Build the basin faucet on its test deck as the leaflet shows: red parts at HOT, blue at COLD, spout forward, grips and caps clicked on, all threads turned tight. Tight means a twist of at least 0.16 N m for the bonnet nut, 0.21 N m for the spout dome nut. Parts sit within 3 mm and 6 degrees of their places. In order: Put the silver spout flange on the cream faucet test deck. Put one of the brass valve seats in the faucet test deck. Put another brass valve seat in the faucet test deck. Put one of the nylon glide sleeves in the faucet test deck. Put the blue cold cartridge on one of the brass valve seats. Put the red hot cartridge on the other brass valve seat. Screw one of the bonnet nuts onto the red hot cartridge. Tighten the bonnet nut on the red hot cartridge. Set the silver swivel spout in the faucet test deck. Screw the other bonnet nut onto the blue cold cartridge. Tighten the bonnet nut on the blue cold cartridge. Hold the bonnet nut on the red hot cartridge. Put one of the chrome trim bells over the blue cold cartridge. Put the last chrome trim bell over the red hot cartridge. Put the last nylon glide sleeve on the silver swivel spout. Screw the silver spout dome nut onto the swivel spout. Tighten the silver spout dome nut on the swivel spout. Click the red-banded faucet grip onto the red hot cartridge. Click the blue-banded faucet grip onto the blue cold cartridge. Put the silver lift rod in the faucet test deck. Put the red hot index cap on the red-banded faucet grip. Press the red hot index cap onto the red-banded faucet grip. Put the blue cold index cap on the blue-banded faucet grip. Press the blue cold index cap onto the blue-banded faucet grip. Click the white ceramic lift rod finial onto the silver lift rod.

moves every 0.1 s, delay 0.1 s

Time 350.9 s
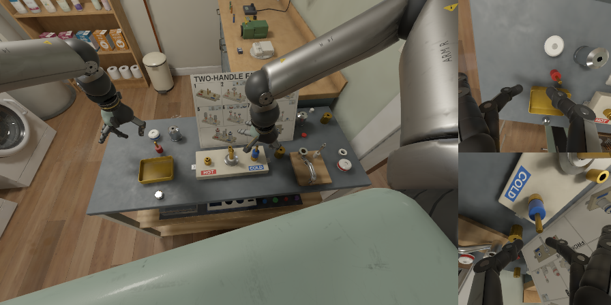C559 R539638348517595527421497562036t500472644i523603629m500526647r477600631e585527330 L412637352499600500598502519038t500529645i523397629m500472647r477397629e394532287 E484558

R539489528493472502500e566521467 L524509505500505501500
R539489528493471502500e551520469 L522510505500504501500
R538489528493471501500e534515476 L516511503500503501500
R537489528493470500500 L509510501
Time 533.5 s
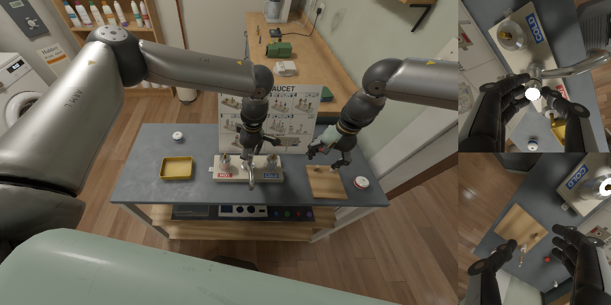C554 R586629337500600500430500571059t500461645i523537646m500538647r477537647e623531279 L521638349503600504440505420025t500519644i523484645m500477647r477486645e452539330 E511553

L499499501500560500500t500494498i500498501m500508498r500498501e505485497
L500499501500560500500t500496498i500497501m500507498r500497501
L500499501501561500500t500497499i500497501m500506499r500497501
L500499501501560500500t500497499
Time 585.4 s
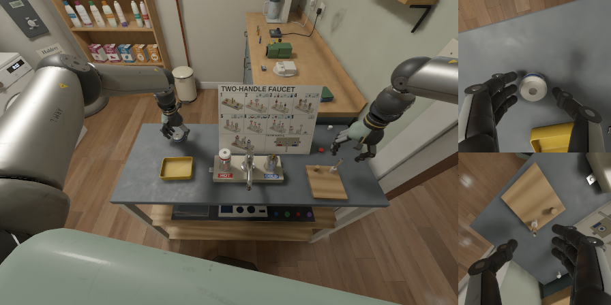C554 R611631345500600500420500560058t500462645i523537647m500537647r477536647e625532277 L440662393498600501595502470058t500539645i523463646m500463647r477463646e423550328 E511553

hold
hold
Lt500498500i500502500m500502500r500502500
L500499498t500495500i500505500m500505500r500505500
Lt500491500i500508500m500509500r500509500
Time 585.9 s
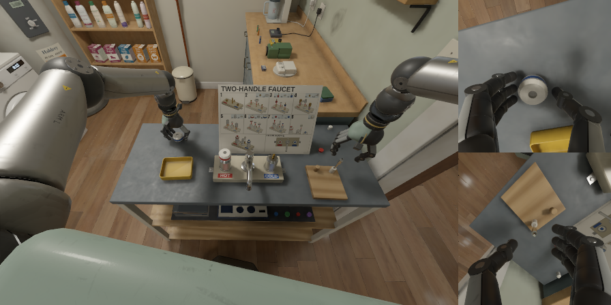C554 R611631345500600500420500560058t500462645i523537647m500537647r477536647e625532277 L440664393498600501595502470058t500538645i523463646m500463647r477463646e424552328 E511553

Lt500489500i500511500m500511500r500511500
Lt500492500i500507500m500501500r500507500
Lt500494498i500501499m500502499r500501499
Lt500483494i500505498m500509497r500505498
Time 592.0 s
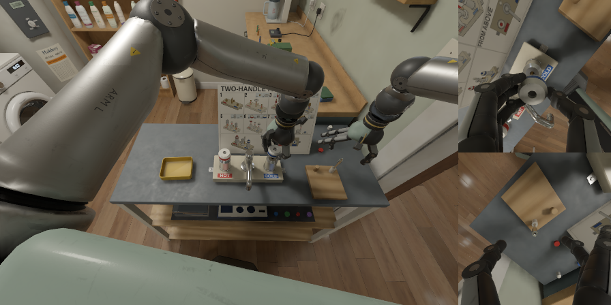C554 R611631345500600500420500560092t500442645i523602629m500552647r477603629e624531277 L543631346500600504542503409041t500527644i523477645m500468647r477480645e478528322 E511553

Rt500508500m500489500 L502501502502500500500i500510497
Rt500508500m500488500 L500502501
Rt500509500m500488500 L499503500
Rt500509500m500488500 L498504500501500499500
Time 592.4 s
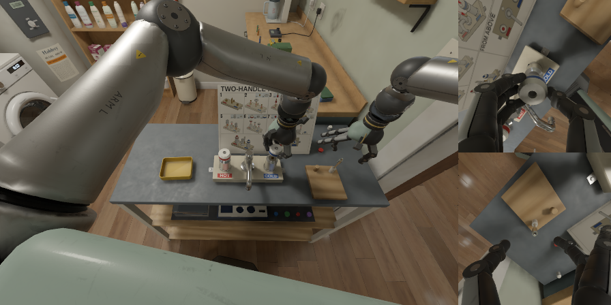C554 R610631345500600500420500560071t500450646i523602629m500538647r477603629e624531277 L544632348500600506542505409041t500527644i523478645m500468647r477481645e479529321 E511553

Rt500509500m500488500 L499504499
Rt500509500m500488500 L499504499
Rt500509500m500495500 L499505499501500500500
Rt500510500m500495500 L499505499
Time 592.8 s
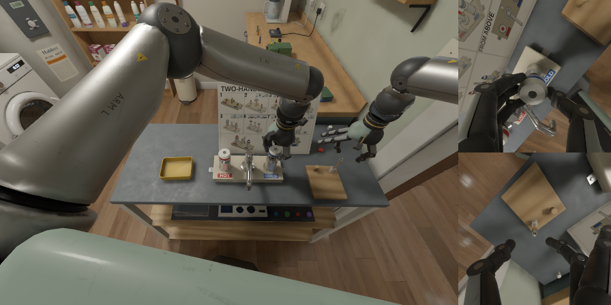C554 R611631345500600500420500560048t500459646i523602629m500525647r477603629e624531277 L545634348500600506542506410041t500527644i523478645m500468647r477481645e479530321 E511553

Rt500511500m500498500 L499504499
Rt500512500 L498504499
Rt500506499m500498499 L498504499
Rt500508497i500499501m500488496r500498502 L499504499
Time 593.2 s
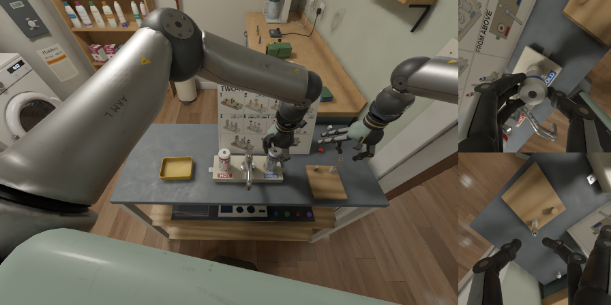C554 R610631345500600500420500560033t500470646i523602629m500520647r477603629e624531277 L544636348500600507542506410041t500527644i523478645m500468647r477481645e480532322 E511553

Rt500503499i500500499m500499500r500500499 L499504499
Rt500505500m500502501r500500499 L499504498
Rt500506499i500499500m500495498r500499501 L498504498
Rt500499501i500502498m500503501r500501499 L498504499
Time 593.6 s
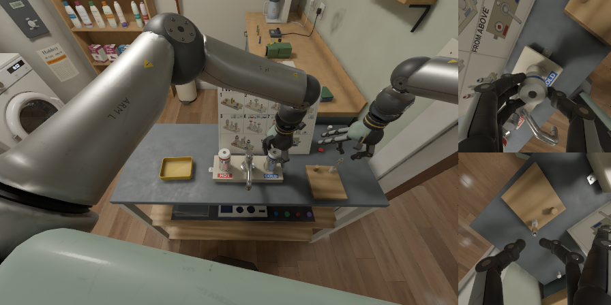C554 R610631345500600500420500560023t500476644i523600631m500517646r477601630e624531277 L544639348500600507542506410041t500527644i523478645m500468647r477481645e480533322 E511553

Rt500501501 L498504499
Rt500500501i500506494 L499499499
Ri500504496
hold
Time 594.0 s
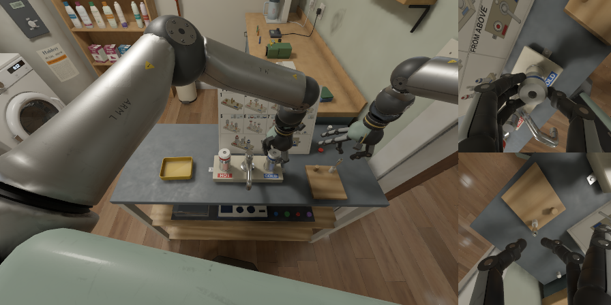C554 R611631346500600500420500560023t500478645i523599633m500519647r477602629e624532278 L545639348500600507542506410041t500527644i523478645m500468647r477481644e480534322 E511553

Ri500504496m500501500 L498499499
Ri500504496
Ri500504496
L499500499t500473490i500512496m500525493r500507498
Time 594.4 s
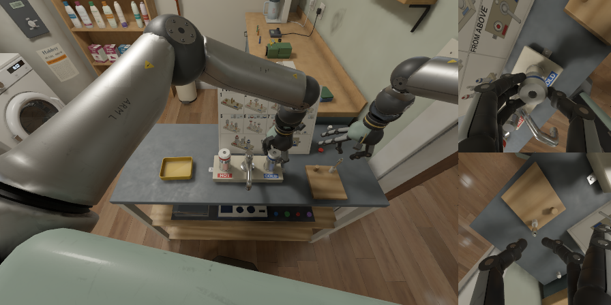C554 R611631346500600500420500560024t500478645i523598633m500520647r477602629e624532278 L544639348500600507542506410041t500527644i523478645m500468646r477481644e480533322 E511553

L499502499t500472489i500513496m500526493
L499503499
Ri500504496 L498505499
L498507499
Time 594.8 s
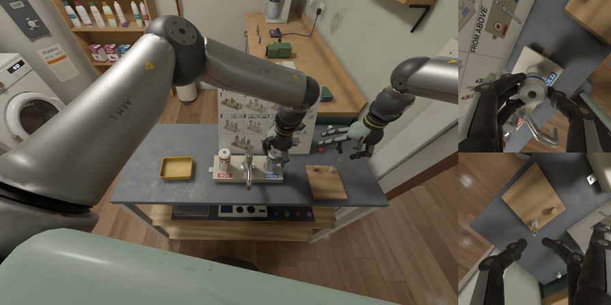C554 R611631346500600500420500560024t500478645i523598633m500520647r477602629e624532278 L545640348500600507542506410040t500526644i523478645m500468647r477481644e480534322 E511553

L498508499
L498509499
Ri500504496
Lt500471487i500512497m500522495r500509498
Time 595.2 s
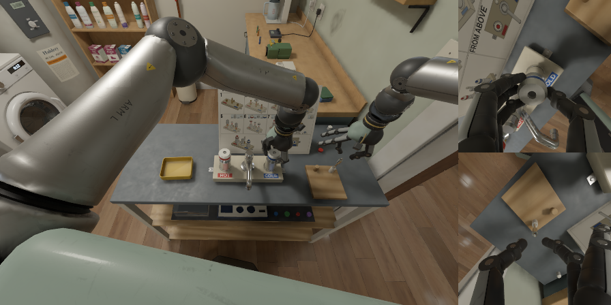C554 R611631346500600500420500560024t500478645i523598634m500520647r477602629e624532278 L545640349501600508542507410040t500526644i523477645m500468646r477481644e481534323 E511553

hold
hold
L498505499
Ri500504496 L498502499t500478492i500510498m500518497r500507498
Lt500493498i500504499m500506499r500503499
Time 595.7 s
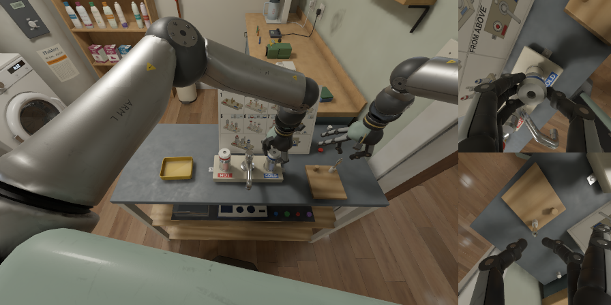C554 R611631346500600500420500560024t500478645i523597634m500520647r477602629e624532278 L545640349500600508542507410040t500525643i523477645m500467647r477480645e481534323 E511553

L498502499t500501500i500501500m500501500r500500499
Li500499500m500499500r500499500
Ri500504497 Lt500501500
Li500499500m500499500r500499501
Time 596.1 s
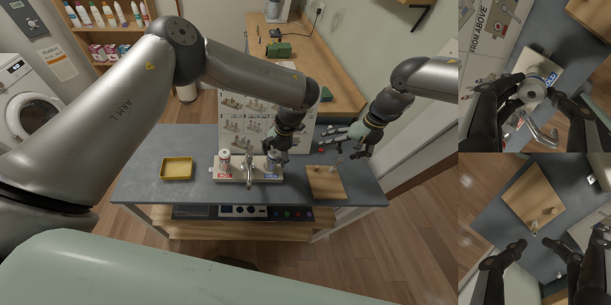C554 R611631346500600500420500560024t500478645i523597634m500520647r477602629e624532278 L545640348500600507542507410044t500528644i523476646m500466647r477479644e480534322 E511553

Lt500502500i500497500m500497500r500497500
Ri500504496 Lt500507501i500491500m500493500r500489501
Lt500511501i500487500m500493500r500485501
Ri500504497 Lt500509501i500491500m500496499r500488501
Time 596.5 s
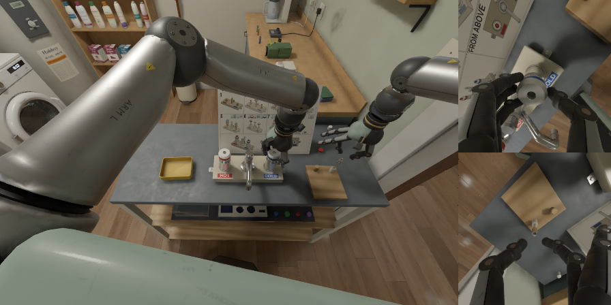C554 R610631346500600500420500560024t500478645i523600632m500520647r477602629e624531277 L544640348500600507542506410049t500530644i523472646m500463647r477476645e480534322 E511553

Lm500500499
Li500499501m500502500
Lm500503500
hold
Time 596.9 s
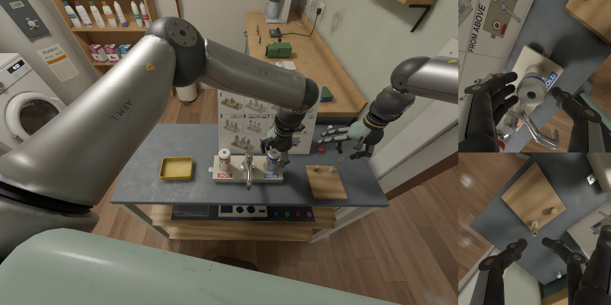C554 R611631346500600500420500560024t500478645i523602629m500520647r477602629e624531277 L544641348500600507542506410060t500538645i523463646m500460646r477464646e480534322 E511553

Lm500503500
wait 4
L498500500
hold
hold
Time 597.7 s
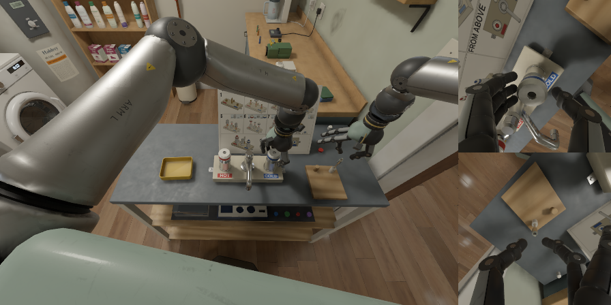C554 R611631346500600500420500560024t500478645i523603629m500520647r477602629e624531277 L544641348500600507542506410057t500538645i523463647m500463647r477464646e480534322 E511553

hold
R497501499502500502500 L499491499
R495504499503500503500 L497483498
R496506498502500502500 L488478493
R497507498501500501500 L477476487499500500500
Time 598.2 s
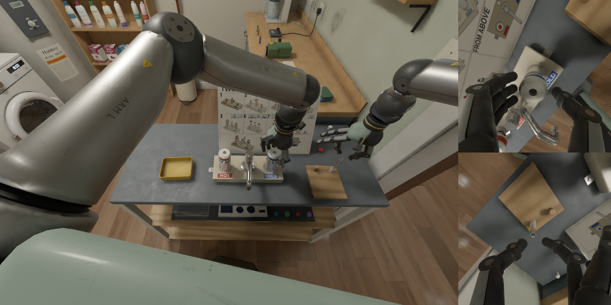C554 R610632345497600502420497560024t500478645i523603629m500520647r477602629e626532276 L544637348500600507542506410057t500538645i523463647m500463647r477464646e479532322 E511553

R497504499501500501500 L466475482
L458477477498500500500
L453477474
L453477474
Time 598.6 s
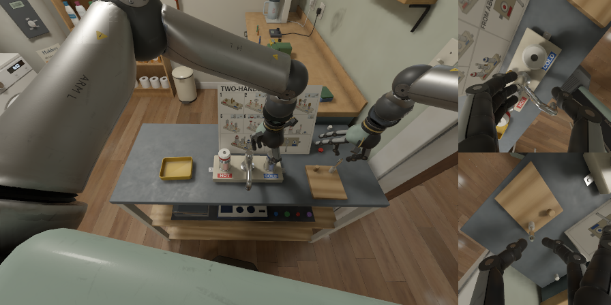C554 R609634345496600503420495560024t500478645i523603629m500520647r477602629e627534275 L531627341501600506542505409057t500538645i523463647m500463647r477464646e464523324 E511553

L454478474498500500500
L455479474
L453478475498500501500
L454478475498500501500
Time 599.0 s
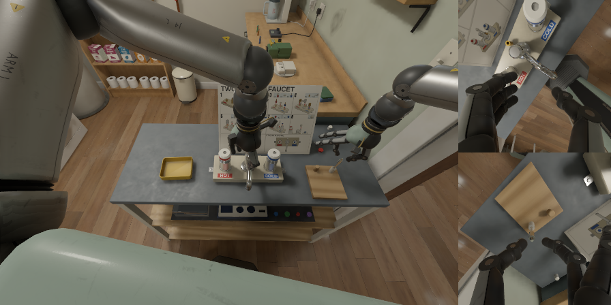C554 R609634346496600503420495560024t500478645i523603629m500520647r477602629e627534275 L512618330501600505542504409057t500538645i523463647m500463647r477464646e443515324 E511553

L458481477498499501500
L463483479498500501500
L469485483498500501500
L475488486498500501500e475493489
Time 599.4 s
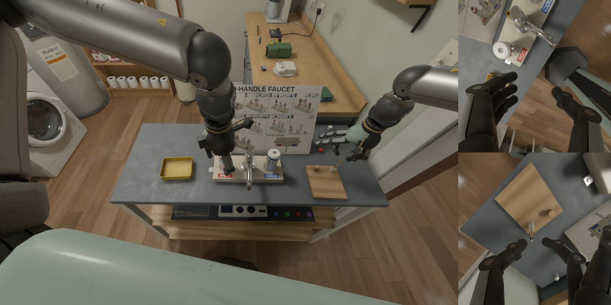C554 R609634346496600503420495560024t500478645i523603629m500520647r477602629e627534276 L494609320501600503542502409057t500538645i523463647m500463647r477464646e425511319 E511553

L481491489498500500500
L487494492498500500500
L493497495
hold
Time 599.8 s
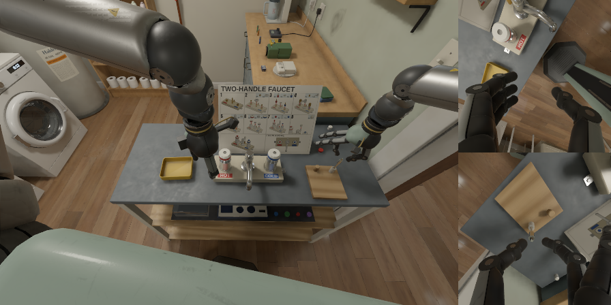C554 R609634346496600503420495560024t500478645i523603629m500520647r477602629e627534276 L486605316501600500542500409057t500538645i523463647m500463647r477464646e416509315 E511553

hold
hold
L499499499
R500502499
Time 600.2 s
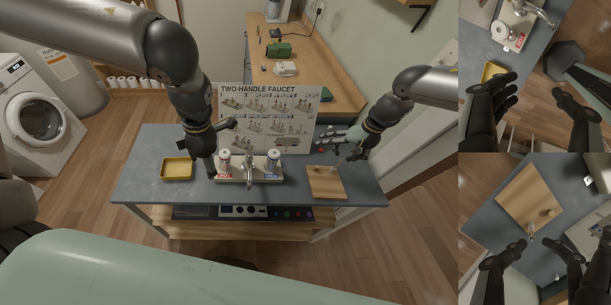C554 R609635346496600503420495560024t500478645i523603629m500520647r477602629e627534276 L485605315500600500542500409057t500538645i523463647m500463647r477464646e415509314 E511553

R503508500
R504513501e499514505
R503516500e499516505
R501515499e498513505
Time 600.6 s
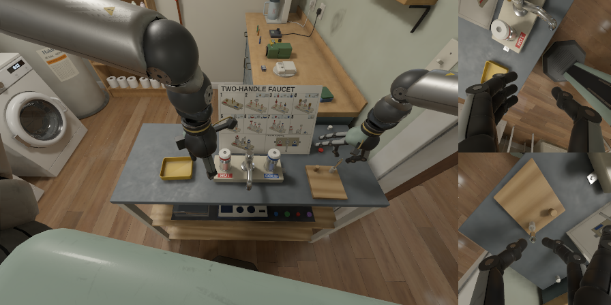C554 R611638346496600503420495560024t500478645i523603629m500520647r477602629e627537276 L485605315500600500542500409057t500538645i523463647m500463647r477464646e415509315 E511553

R499510499500499500500
R499504499
hold
hold
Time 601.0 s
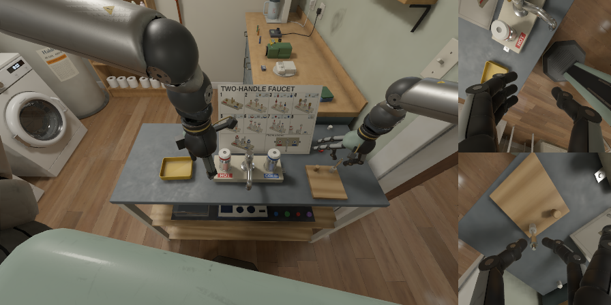C554 R611643346496600503420495560024t500478645i523603629m500520647r477602629e627540277 L485605315500600500542500409057t500538645i523463647m500463647r477464646e415509314 E511553

R499499499t500502500m500498500
Rt500505500m500495500
Rt500505500m500495500
Rt500505500m500494500
Rt500505500m500494500
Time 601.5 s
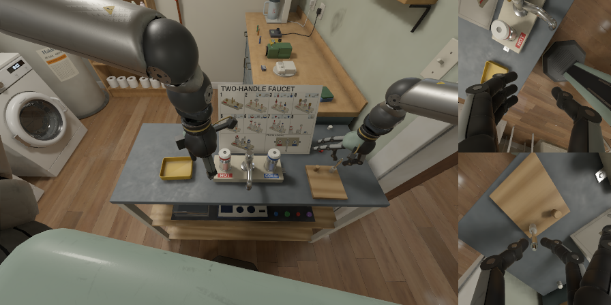C554 R611643346496600503420495560017t500482645i523603629m500517647r477602629e627540277 L485605315500600500542500409057t500538645i523463647m500463647r477464646e415509314 E511553

Rt500505500m500494500
Rt500505500m500494500
Rt500502499i500499501m500495498r500500501
Rt500505497i500495504m500490495r500498502
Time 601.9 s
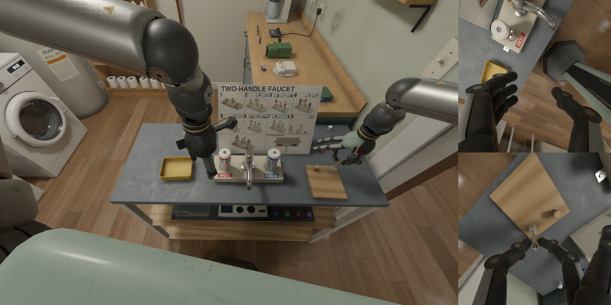C554 R611643346496600503420495560009t500485646i523603629m500512648r477602629e627540277 L485605315500600500542500409057t500538645i523463647m500463647r477464646e415509314 E511553

Rt500508496i500494505m500486493r500495505
Ri500494505m500487494r500494505
Rt500509496i500494505r500494505
Ri500494505r500494505
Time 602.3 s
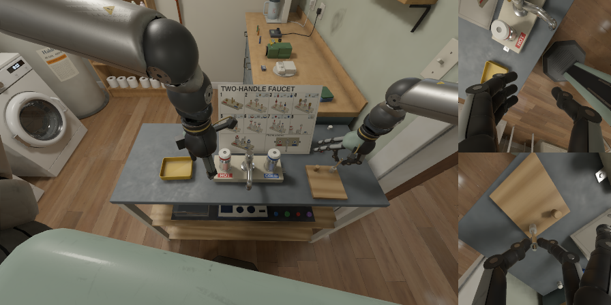C554 R611643346496600503420495560008t500485645i523597633m500511647r477598633e627540277 L485605315500600500542500409057t500538645i523463647m500463647r477464646e415509314 E511553

Ri500493505r500494505
Rt500509497i500493504r500493505
R499498499i500493504
R499491499i500493504
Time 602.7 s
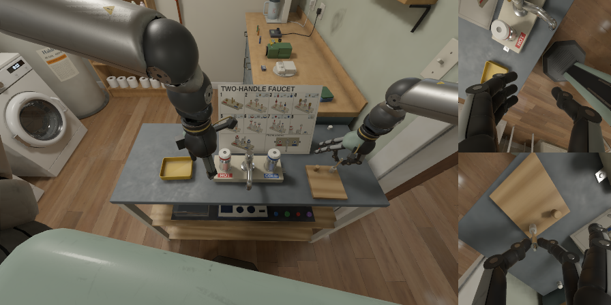C554 R611643346496600503420495560008t500486645i523589639m500511647r477591639e627540277 L485605315500600500542500409057t500538645i523463647m500463647r477464646e415509314 E511553

R499483500i500493504r500497502
R497475505i500493504r500496502
R494471511500499500500
R483478522500498500500
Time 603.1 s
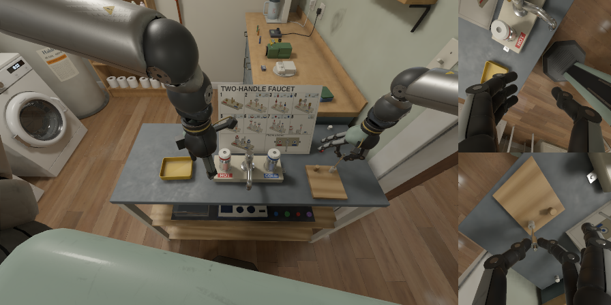C554 R610635348496600503420495559008t500486645i523581644m500511647r477586642e627537277 L485605315500600500542500409057t500538645i523463647m500463647r477464646e415509314 E511553

R470488529500497500500i500498501r500497502
R459495526500497499500r500496502
R453497518500497499500
R451497510500497500500i500499500r500499500e473498521
